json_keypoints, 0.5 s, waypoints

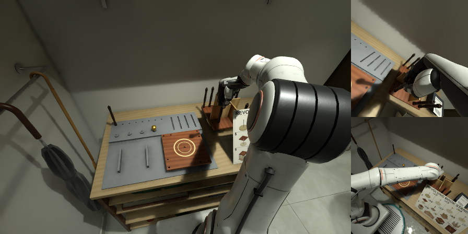R 614 -244 1070, 0 0 -100, 100 0 0, 4, tips 21 53 176, 34 77 178, 8 79 178, -14 61 79, -31 59 72. Base. Camera 23 139 1568, 72 -14 -67, -19 -98 0
{"arm": {"points": [614.0, -243.2, 1189.7, 602.2, -243.7, 1069.7, 625.8, -243.7, 1069.7], "thumb": [21.3, 52.9, 176.4], "index": [33.6, 76.7, 178.4], "middle": [8.4, 78.8, 177.7], "ring": [-14.0, 61.3, 79.2], "little": [-31.1, 59.4, 72.1]}, "base": [0.0, 0.0, 0.000]}

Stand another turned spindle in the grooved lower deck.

{"arm": {"points": [618.4, -235.3, 1165.7, 608.4, -235.8, 1045.7, 628.4, -235.8, 1045.7], "thumb": [21.6, 61.7, 174.0], "index": [32.2, 72.0, 176.0], "middle": [9.0, 74.3, 175.7], "ring": [-14.3, 60.9, 79.0], "little": [-30.6, 59.4, 72.1]}, "base": [0.0, 0.1, 0.000]}
